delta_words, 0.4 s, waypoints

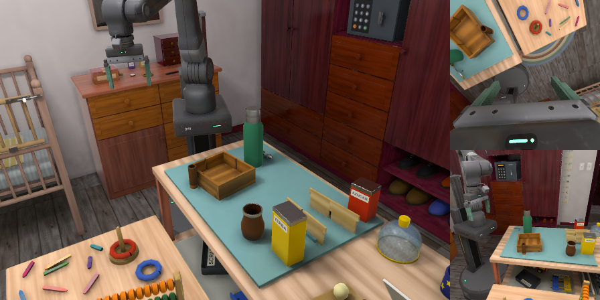R -328 344 1131, 0 100 0, -99 0 -15, 110. Camera 1468, -2 47 88, 100 4 0

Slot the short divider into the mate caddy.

R down 10
